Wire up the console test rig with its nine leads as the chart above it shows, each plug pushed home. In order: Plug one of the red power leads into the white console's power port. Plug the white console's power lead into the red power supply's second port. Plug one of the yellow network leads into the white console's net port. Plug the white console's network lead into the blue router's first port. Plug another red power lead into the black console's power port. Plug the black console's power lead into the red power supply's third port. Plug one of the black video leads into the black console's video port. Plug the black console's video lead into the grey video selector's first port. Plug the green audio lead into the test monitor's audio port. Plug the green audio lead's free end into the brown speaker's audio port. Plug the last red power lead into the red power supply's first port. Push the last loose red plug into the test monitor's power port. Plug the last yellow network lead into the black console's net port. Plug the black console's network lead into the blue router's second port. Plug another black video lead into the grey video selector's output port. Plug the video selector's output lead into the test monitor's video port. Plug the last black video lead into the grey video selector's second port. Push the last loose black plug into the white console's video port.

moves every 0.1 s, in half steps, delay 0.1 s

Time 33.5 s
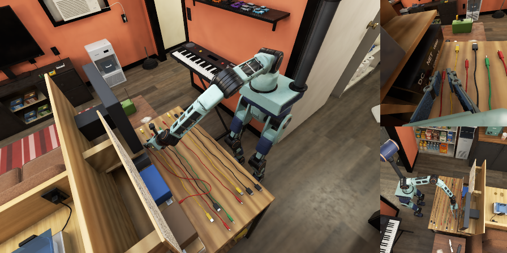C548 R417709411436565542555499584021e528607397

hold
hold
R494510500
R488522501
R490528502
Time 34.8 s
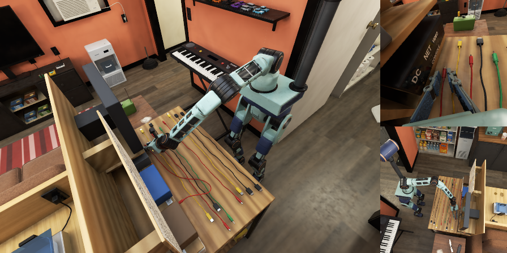C548 R415716411435564541554500584021e525614397

hold
hold
hold
hold
hold
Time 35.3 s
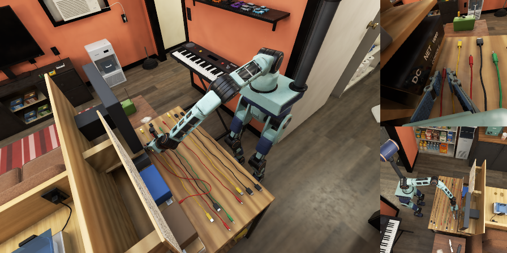C548 R415716411435564541554500584015e525614397

hold
hold
hold
hold
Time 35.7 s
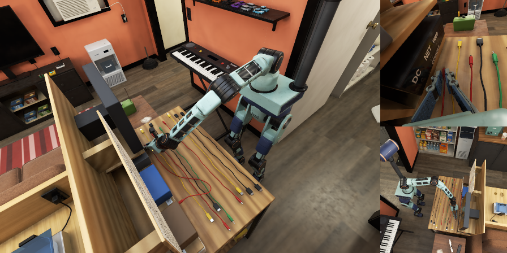C548 R415716411435564541554500584011e525614397

hold
R514480505500496500500
R529460507500492500500
R551448508500484500500e563438462
R568450510500476500500
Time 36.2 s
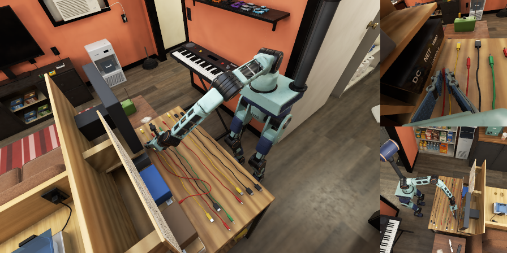C548 R418712411434564539551500586011e529608395

R575466510502470500500
R576484508502468500500
R570490501502466500500e625582424
R564486490500466502500e614590443
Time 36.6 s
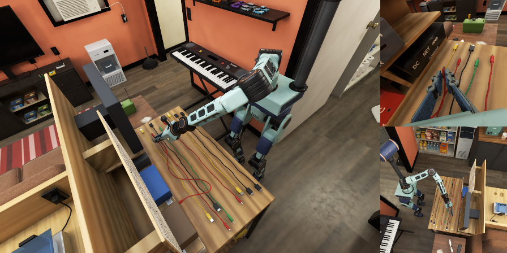C548 R434704414427565523530500595011e553606381

R555488480500466502500e586580466
R549492471500464500500
R546494460500462500500
R542494453500462500500
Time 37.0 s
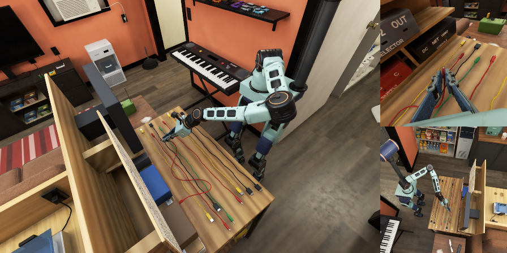C548 R447702410424565503504500600011e574623372

R537496448500462500500
R531498443500462500500
R528498439500464500500
R527498436500464500500
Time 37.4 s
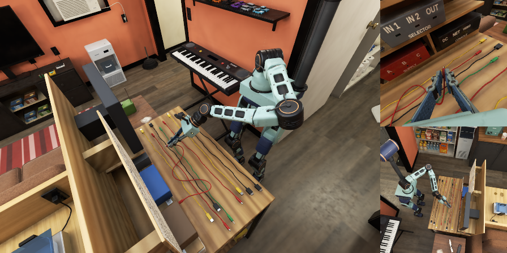C548 R456700399426564481475500597011e582631371

R527498434500462500500
R520500431500462498500
R496506427500466498500
R470512427500470498500
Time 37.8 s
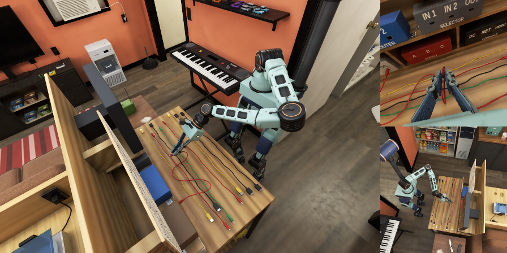C548 R462700384434565462449499586011e584635372

R452516440500480498500
R449514459500490498500
R458510473500494500500
R471508482
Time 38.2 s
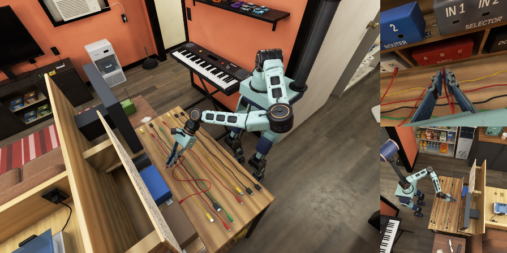C548 R454702371442566452436500577011e574636373

R484504492500500500500
hold
hold
hold
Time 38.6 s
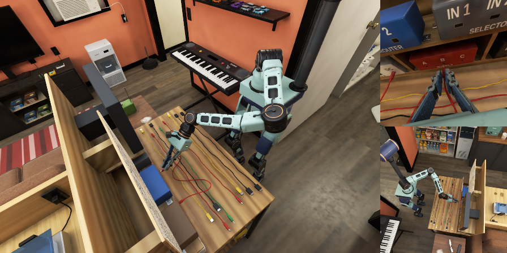C548 R450703368443566451435500576011e570637373

R495502495500504500500
R490502492502506500500
R490502492502506500500
R491500496e502504500
